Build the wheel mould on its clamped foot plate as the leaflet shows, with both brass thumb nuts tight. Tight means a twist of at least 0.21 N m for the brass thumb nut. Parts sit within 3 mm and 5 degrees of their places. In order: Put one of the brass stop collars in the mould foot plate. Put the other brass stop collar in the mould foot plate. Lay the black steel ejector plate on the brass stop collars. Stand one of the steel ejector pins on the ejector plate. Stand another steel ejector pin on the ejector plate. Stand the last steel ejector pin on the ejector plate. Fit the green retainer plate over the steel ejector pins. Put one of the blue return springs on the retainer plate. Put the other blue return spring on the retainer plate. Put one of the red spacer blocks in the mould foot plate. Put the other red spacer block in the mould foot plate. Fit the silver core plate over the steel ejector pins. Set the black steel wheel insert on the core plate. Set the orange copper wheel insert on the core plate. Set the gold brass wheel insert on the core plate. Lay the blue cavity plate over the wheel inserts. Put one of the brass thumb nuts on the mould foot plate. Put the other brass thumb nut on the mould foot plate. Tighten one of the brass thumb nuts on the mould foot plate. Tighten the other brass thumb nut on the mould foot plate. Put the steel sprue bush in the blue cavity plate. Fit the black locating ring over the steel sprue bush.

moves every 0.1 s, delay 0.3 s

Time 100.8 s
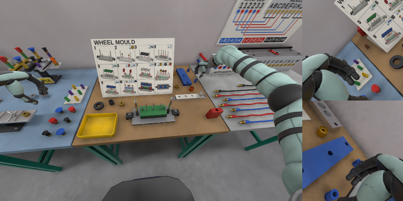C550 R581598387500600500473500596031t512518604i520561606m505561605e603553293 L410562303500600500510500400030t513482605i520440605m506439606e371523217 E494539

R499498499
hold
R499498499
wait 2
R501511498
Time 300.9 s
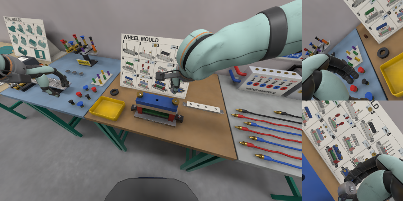C550 R518568320501600500508500600019t513523605i520554606m505556605e579493277 L420563313501600501498501400037t513485604i520436606m506436605e372522232 E501539

R497510499
R501502499
hold
hold
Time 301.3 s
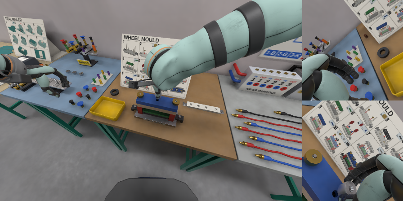C550 R507574319500600500510500600019t513523605i520554606m505556605e570495281 L420563313501600500498501400037t513485604i520436606m506436605e372522232 E501539

hold
hold
hold
R503499499
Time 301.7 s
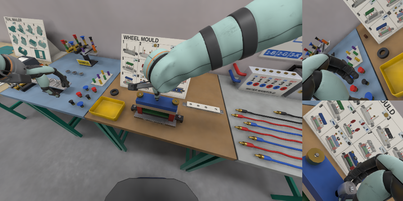C550 R507575319500600500510500600019t513523605i520554606m505556605e569495281 L420563313501600501498501400037t513485604i520436606m506436605e372522232 E501539

hold
R501498499
hold
hold
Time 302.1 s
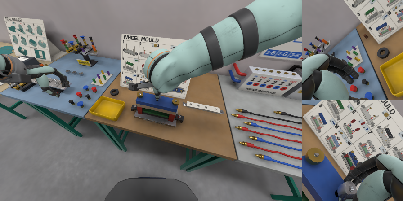C550 R507575319500600500510500600019t513523605i520554606m505556605e570495281 L420563313501600501498501400037t513485604i520436606m506436605e372522232 E501539

R500502499501500499500
R500505500
R500505500
R501505499
R501505498
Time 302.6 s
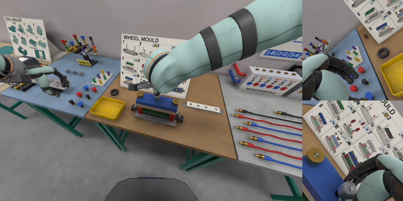C550 R507576319501600500510500600019t513523605i520554606m505556605e569495281 L420563313501600501498501400037t513485604i520436606m506436605e372522232 E501539

R501505499
R501502499
R501500499
hold
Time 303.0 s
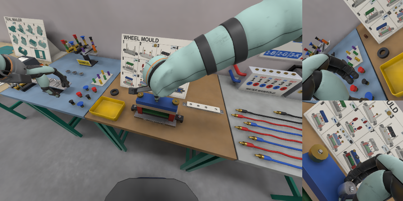C550 R507579319501600501510499600019t513523605i520553606m505555605e568497283 L420563313501600501498501400037t513485604i520436606m506436605e372522232 E501539

hold
Rt501507498i500497499m500497499
Rt500499500i500499500m500499500
Ri500501500m500501500
Rt500499500i500502500m500502500
Rt500498500i500503500m500503500
Rt500498500i500503500m500503500
Rt500493500i500508500m500506500
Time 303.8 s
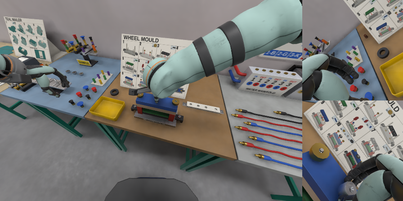C550 R507580319501600501510499600022t513521605i520554606m505556605e568497283 L420563313501600501498501400037t513485604i520436606m506436605e372522232 E501539

Rt500495500
Rt500497500
Rm500501500
hold
hold
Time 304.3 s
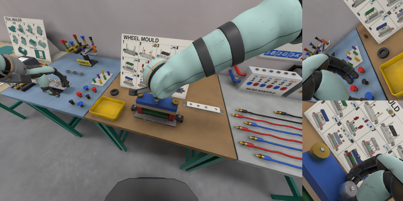C550 R507580319501600501510499600033t512516605i520561606m505562605e568497283 L420563313501600501498501400037t513485604i520436606m506436605e372522232 E501539

R501493499 L504504506t499505500i500494499m500494500
R502483499 L511513518t499511500i500489499m500488500
R509479499 L517521529499501501500t499513500i500487500m500486500
R521482498 L521526536500502501500t500510500
R533486496500499500500 L523528539501502500500
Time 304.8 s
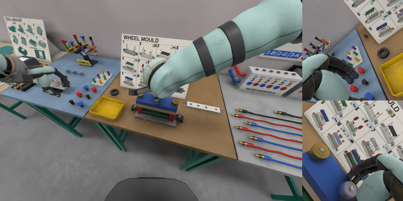C550 R507578319501600501510499600035t512515605i520563606m505563605e569496282 L421565316501600501498501400041t513487604i520434605m506434605e371525238 E501539

R543488494 L524529539501502500500
R548490494500499500500 L524529539501502501500
R550491494500498500500 L523529539501502501500e522527541
R550492494 L522530539501502500500
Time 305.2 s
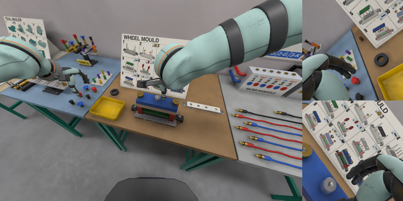C550 R518571318501600501509499600035t512515605i520563606m505563605e584494275 L430577332500600499496499400064t513499604i520422606m506422605e375539259 E501539

R550493494499499500500 L521532538501502500500
R550494494499499500500 L518530532501502500500
R550494494500499499500 L513527522
R550493494500498499500 L507518512502501500500
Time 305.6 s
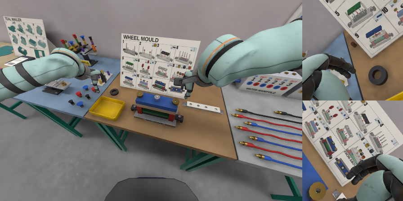C550 R539567316500600501506499600035t512515605i520563606m505563605e606500263 L439590350500600498492498400065t513499604i520422606m506422605e385550276 E501539

R549493494 L502507503
R549493494499499499500
R549494494500499499500 L500499499
R544495495500499500500
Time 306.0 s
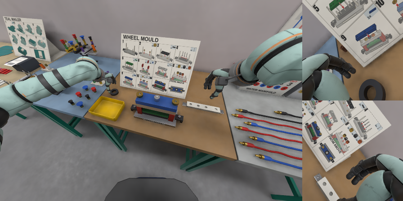C550 R558566314500600501504499600035t512515605i520563606m505563605e620508250 L443600358500600499491499400065t513499604i520422606m506422605e390556280 E501539

R535495496
R522496497500499499500
R509497498
R501498499
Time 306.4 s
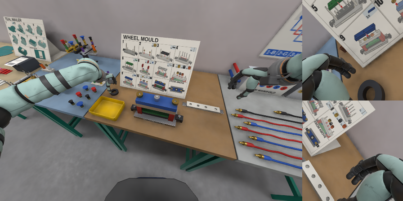C550 R581563312499600501502500600035t512515605i520563606m505563605e630523231 L443601359500600500490500400065t513499604i520422606m506422605e390556281 E501539

hold
hold
hold
hold
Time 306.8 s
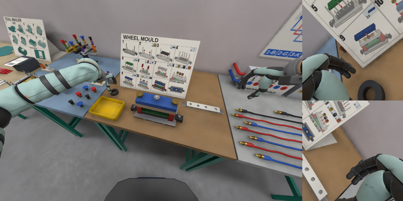C550 R585563311500600501501499600035t512515605i520563606m505563605e631524229 L444601359500600500490500400065t513499604i520422606m506422605e390556281 E501539

R499498499
R498498499
hold
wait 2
L499509499
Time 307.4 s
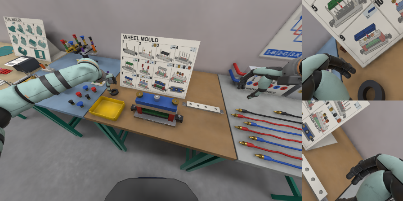C550 R584563311500600500501500600035t512515605i520563606m505563605e631524229 L444601359500600500490500400065t513499604i520422606m506422605e390556281 E501539

L499519499
L499519499
L499514499
L499507498
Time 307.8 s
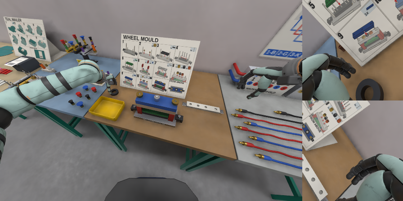C550 R584563311500600500501500600035t512515605i520563606m505563605e631524229 L443604359500600500491500400065t513499604i520422606m506422605e390557281 E501539

R500498498 L500501499
hold
Lt500497500i500502500m500503501
Lt500494500i500504500m500506501
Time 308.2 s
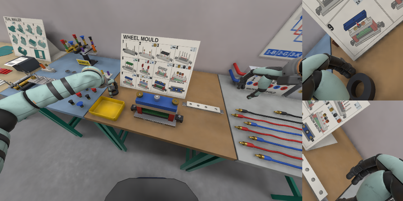C550 R584563311500600500501500600035t512515605i520563606m505563605e631524229 L443610358500600500490500400065t513499604i520422606m506422605e390561280 E501539

Lm500505500
Lt500495500i500504500m500505500
Lt500495500i500504500m500505500
Lt500495500i500504500m500505500
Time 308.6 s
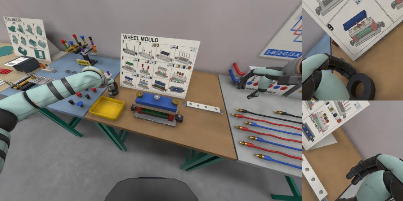C550 R584563311500600500501500600035t512515605i520563606m505563605e631524229 L443610359500600500490500400058t513496604i520425606m506425606e391561280 E501539

Lt500495500i500504500m500505500
Lt500501500i500504500m500505500
Li500505500m500501500
Li500505500
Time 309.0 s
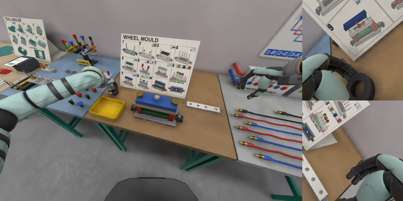C550 R584563311500600500501500600035t512515605i520563606m505563605e631524229 L443610359500600500490500400049t513491604i520429605m505431605e391561280 E501539

Li500505500m500499500
Lt500496500i500501500m500502500
Lt500489500i500503500m500505499
Lt501482498i499506499m500508498
L500496498t501482498i499508499m500508498
L501483498500501500500t501482498i499510499m500509498
L502468498500502500500m500510498
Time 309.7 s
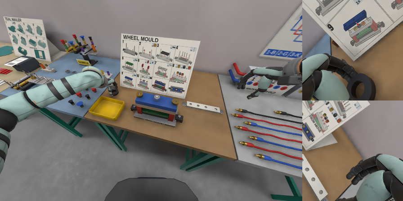C550 R584563311500600500501500600035t512515605i520563606m505563605e631524229 L443610359500600500490500400045t513491605i520434606m505433605e391561280 E501539

L507458494500502500500i499510498
L513453491500502500500
L519454487500503500500
L525458483500503500500
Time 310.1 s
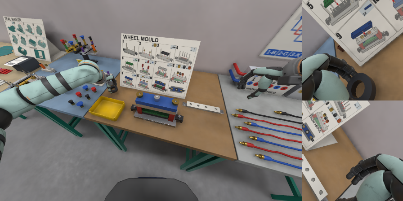C550 R585563311500600500501500600035t512515605i520563606m505563605e631524229 L444601358500600500489500401043t513490605i520435606m505434605e390558280 E501539

L531464480500502500500
L535469477500502500500
L538474475500503500500
L540478474499503500500
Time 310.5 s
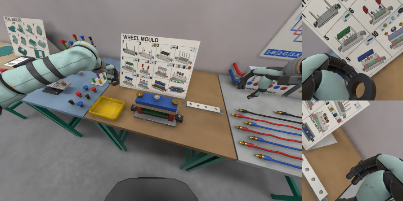C550 R585563311500600500501500600035t512515605i520563606m505563605e631524229 L455581351500600500485500401043t513491605i520435605m505435605e392547283 E501539

L541482474499503500500
L541485473500503499500
L542487473500503499500
L542488473
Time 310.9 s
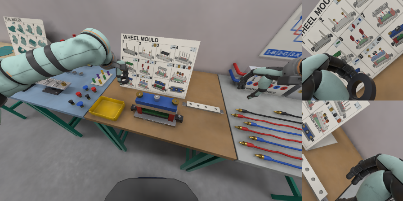C550 R584563311500600500501500600035t512515605i520563606m505563605e631524229 L473572340499600500480500402043t513491605i520435605m505435605e400540289 E501539

L542491472499502500500
L541493472500503500500
L538499474500503500500
L532505478
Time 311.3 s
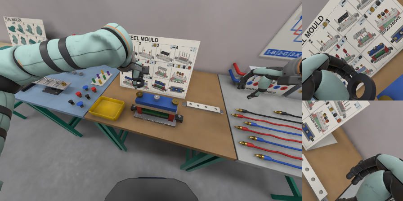C550 R584563311500600500501500600035t512515605i520563606m505563605e631524229 L489568330500600500478500403043t513491605i520435605m505435605e409535293 E501539

L521511485500502499500
L510514492
L502509496
L499502498
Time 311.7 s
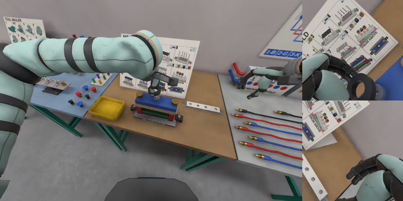C550 R584563311500600500501500600035t512515605i520563606m505563605e630524229 L506570319499600500474500404043t513491605i520435605m505435605e424530298 E501539

Lt502481497i499508499m500508498
hold
hold
L499502500499501500500
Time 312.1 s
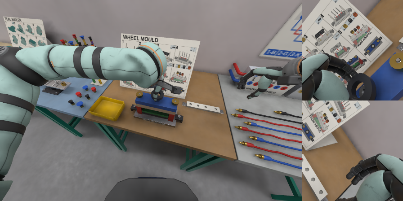C550 R584563311500600500501500600035t512515605i520563606m505563605e631524229 L507573319499600500473500404043t513491605i520435605m505435605e426532299 E501539

L498505500
L498506499
L499506499
L499506499
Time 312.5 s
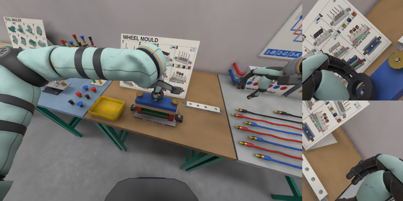C550 R584563311500600500501500600035t512515605i520563606m505563605e631524229 L507574319499600499472499404043t513490605i520435605m505435605e425533299 E501539

L499506499
L499506499
L499505499
L499502499
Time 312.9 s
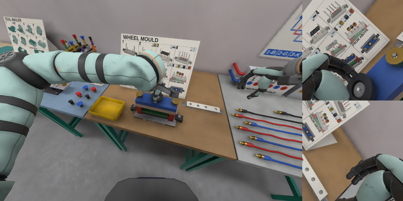C550 R584563311500600500501500600035t512515605i520563606m505563605e631524229 L507578319499600499472499404043t513490605i520435605m505435605e425536299 E501539

hold
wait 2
L499499499t500486498i499507499m500506499
Lt500495500i500502500m500502500
Lt500501500i500499500m500499500
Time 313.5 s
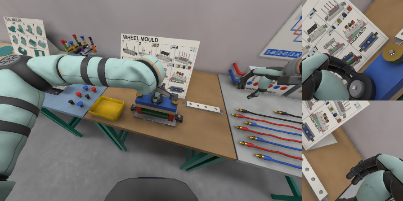C550 R584563311500600500501500600035t512515605i520563606m505563605e631524229 L507580319499600499472499404046t513492605i520434605m505433606e425537299 E501539

Lt500501500i500499500m500499500
Lt500502500i500498500m500498500
Lt500502500i500497500m500498500
Lt500505500i500493500m500493500
Lt500506500i500491500m500491500
Lt500504500i500493500m500493500
Li500497500
L499497498
L497489498500499500500
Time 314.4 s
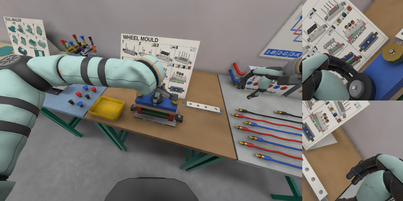C550 R584563311500600500501500600035t512515605i520563606m505563605e631524229 L507580319499600499472499404057t513496605i520427606m505427606e425537299 E501539

L492480499t499499500
L479480498500498500500
L464484496500497500500
L453487496500496500500e460497484
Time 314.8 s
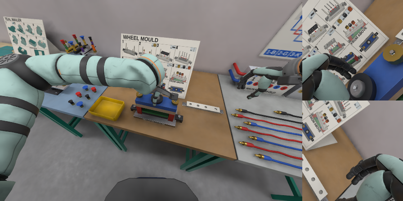C550 R584563311500600500501500600035t512515605i520563606m505563605e631524229 L506578319499600499473499404062t513498605i520424606m505424606e425536299 E501539

L448490496500495500500
L446491495500495500500
L446491495499495501500
L446492495499496501500
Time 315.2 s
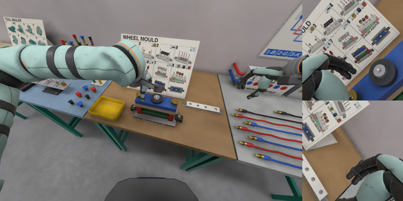C550 R584563311500600500501500600035t512515605i520563606m505563605e631524229 L490571318500600500478500402061t512497605i520424606m505424606e406531291 E501539

L446493495500496501500
L446493496500495501500
L446493496500495500500
L446493496500495500500
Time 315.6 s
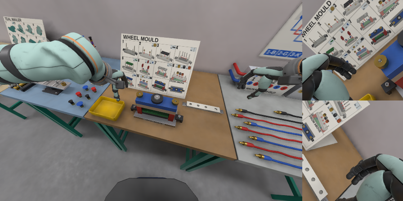C550 R584563311500600500501500600035t512515605i520563606m505563605e631524229 L469568316500600499484499401061t512497605i520424606m505424606e391530280 E501539

L446493495500495501500
L447493495500495501500
L449493496500495501500
L457493497500496501500
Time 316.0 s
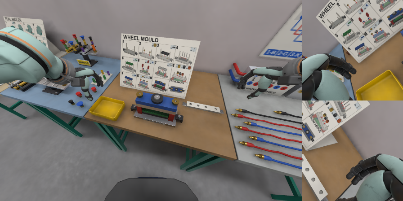C550 R585563311500600500501500600035t512515605i520563606m505563605e631524229 L446566315501600500491500400061t512497605i520424606m505424606e376528258 E501539

L468495497500497500500
L482497498
hold
hold
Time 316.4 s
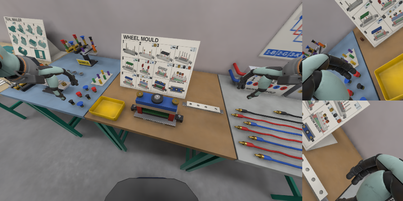C550 R585563311500600500501500600035t512515605i520563606m505563605e631524229 L422563314500600500498500400061t512497605i520424606m505424606e371523234 E501539

hold
hold
hold
hold
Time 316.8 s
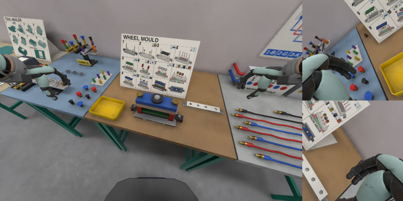C550 R585563311500600500501500600035t512515605i520563606m505563605e631524229 L419563313500600500499500400061t512497605i520424606m505424606e371522233 E501539

hold
hold
hold
hold
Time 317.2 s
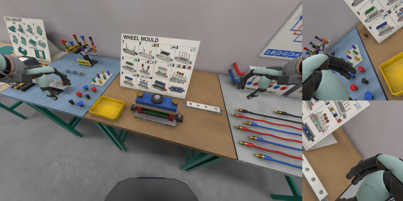C550 R585563311500600500501500600035t512515605i520563606m505563605e631524229 L420563313500600500499500400061t512497605i520424606m505424606e371522233 E501539

hold
hold
hold
hold
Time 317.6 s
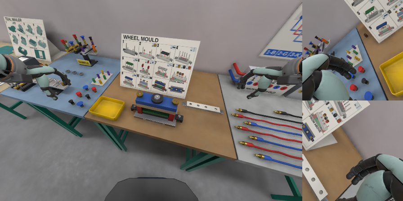C550 R585563311500600500501500600035t512515605i520563606m505563605e631524229 L420563313500600500499500400061t512497605i520424606m505424606e371522233 E501539

done
